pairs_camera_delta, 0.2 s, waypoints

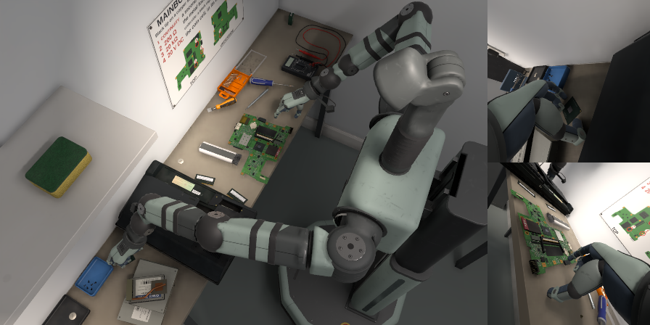R 148 -163 1433, -22 52 82, -96 4 -29, 43, tips 13 1 104, 13 77 105, 5 37 62, -9 33 56. L -354 288 1254, 4 49 87, 84 -49 24, 29, tips 13 -11 91, 13 -68 91, 5 -37 63, -8 -34 56. Base. Camera 1971, -4 -49 -87

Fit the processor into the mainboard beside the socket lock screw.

R: position x=+0 y=+0 z=+0 rotation rx=+0.0 ry=+0.1 rz=+0.0 grip=-1 thumb thumb_x=+0 thumb_y=+0 thumb_z=+0 index index_x=+0 index_y=+0 index_z=+0 middle middle_x=+0 middle_y=+0 middle_z=+0 ring ring_x=+0 ring_y=+0 ring_z=+0 | L: position x=+1 y=+2 z=+2 rotation rx=-0.1 ry=+0.3 rz=+0.4 grip=+1 thumb thumb_x=+0 thumb_y=+1 thumb_z=+0 index index_x=+0 index_y=+0 index_z=+0 middle middle_x=+0 middle_y=-1 middle_z=+0 ring ring_x=+0 ring_y=+0 ring_z=+0 | base forward=+0 left=+0 turn_left=+0.0
